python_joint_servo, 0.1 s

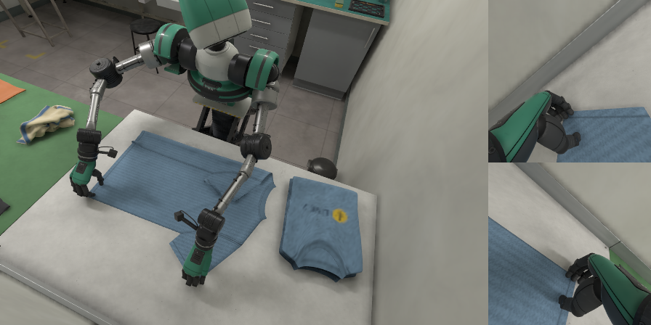R joints 77 51 -76 85 -127 54 -140, 646 -253 19, 1 0 -100, 100 3 1, 36, tips 15 22 124, 21 72 125, 4 72 125, -13 73 121, -28 75 109. L joints 69 15 -27 43 28 -60 7, 751 249 20, 0 -1 -100, -100 0 0, 36, tips 15 -22 124, 21 -72 126, 4 -72 126, -13 -73 122, -28 -75 109. Torso joints 208. Base. Camera 858 404 856, -56 -16 -81, -38 92 7
right.servo_j([1.343, 0.882, -1.328, 1.490, -2.223, 0.947, -2.440])
right.gripper.move(0.036)
right.move_thumb(0.015, 0.022, 0.124)
right.move_index(0.021, 0.072, 0.125)
right.move_middle(0.004, 0.072, 0.125)
right.move_ring(-0.013, 0.073, 0.121)
right.move_little(-0.028, 0.075, 0.109)
left.servo_j([1.207, 0.270, -0.475, 0.749, 0.485, -1.045, 0.122])
left.gripper.move(0.036)
left.move_thumb(0.015, -0.022, 0.124)
left.move_index(0.021, -0.072, 0.126)
left.move_middle(0.004, -0.072, 0.126)
left.move_ring(-0.013, -0.073, 0.122)
left.move_little(-0.028, -0.075, 0.109)
torso.move(0.208)
base.move(0.000, 0.000, 0.000)

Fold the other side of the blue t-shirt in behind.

right.servo_j([1.338, 0.880, -1.330, 1.486, -2.227, 0.940, -2.438])
right.move_thumb(0.015, 0.021, 0.124)
right.move_middle(0.004, 0.072, 0.126)
right.move_ring(-0.013, 0.073, 0.122)
left.servo_j([1.205, 0.267, -0.475, 0.739, 0.484, -1.034, 0.120])
left.move_index(0.021, -0.073, 0.126)
left.move_middle(0.004, -0.073, 0.125)
